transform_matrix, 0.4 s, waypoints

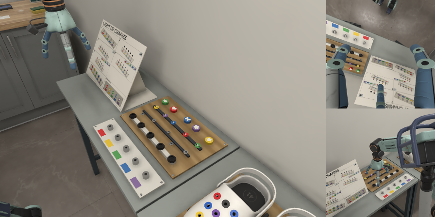R 435 149 293, 0 0 -100, 0 100 0, 142, tips 0 -82 147, 71 41 147, -71 41 147. Base. Camera 409 -645 640, 33 71 -63, 90 -44 -2
matrix: -1.000 0.000 0.001 0.435 0.000 1.000 -0.001 0.149 -0.001 -0.001 -1.000 0.293; gripper: 0.142; thumb: 0.000 -0.082 0.147; index: 0.071 0.041 0.147; middle: -0.071 0.041 0.147
base: 0.000 0.000 0.000

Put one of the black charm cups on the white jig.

matrix: -1.000 0.000 0.000 0.434 0.000 1.000 0.000 0.149 0.000 0.000 -1.000 0.293
base: 0.085 -0.062 -0.001
